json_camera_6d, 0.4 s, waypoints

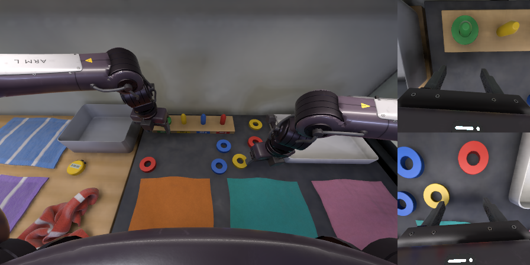R 225 100 535, -2 47 88, 99 -11 8, 80. L -162 -11 576, 2 46 89, 99 9 -7, 72. Base. Head 0 52. Camera 522, 0 -61 -79
{"right": {"position": [0.225, 0.100, 0.535], "rotation": [-0.137, -0.876, 0.462, 0.990, -0.111, 0.083], "gripper": 0.080}, "left": {"position": [-0.162, -0.011, 0.576], "rotation": [0.117, -0.883, 0.455, 0.993, 0.094, -0.073], "gripper": 0.072}, "base": [0.000, 0.000, 0.000], "head": [0.001, 0.909]}

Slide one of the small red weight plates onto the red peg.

{"right": {"position": [0.224, 0.101, 0.535], "rotation": [-0.137, -0.876, 0.462, 0.990, -0.112, 0.082], "gripper": 0.080}, "left": {"position": [-0.193, 0.093, 0.515], "rotation": [0.293, -0.851, 0.436, 0.954, 0.234, -0.186], "gripper": 0.076}, "base": [0.000, 0.000, 0.000], "head": [-0.001, 0.908]}
